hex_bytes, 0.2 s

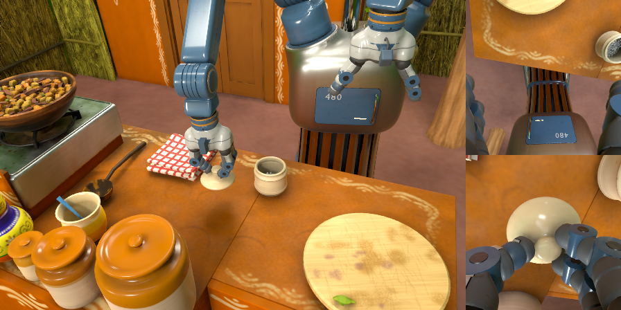R -82 532 664, 7 100 -1, 98 -7 -19, 16, tips 0 -19 116, 16 19 117, -16 19 117. L 247 336 633, 0 100 0, -98 0 19, 115, tips 0 72 116, 15 -71 117, -15 -71 117. Camera 652, -4 60 80, 100 7 0

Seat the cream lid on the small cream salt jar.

90A9C0745800800800FE4800800800800800800800800800800800800800800800000800800800800800800800800800
